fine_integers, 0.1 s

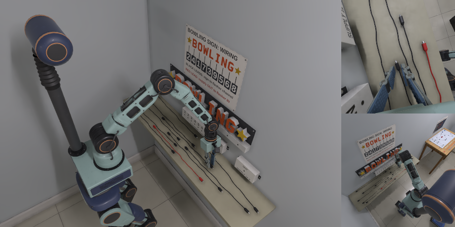R 521 -209 28, -1 -17 -98, -100 4 0, 22. Base. Camera -145 -784 1205, 41 60 -68, 83 -56 1
52086,-20851,2805,20850,-21682,1778,2208,0,0,0

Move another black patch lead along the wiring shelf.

52099,-20913,2717,20877,-21659,1786,2211,-1,1,0
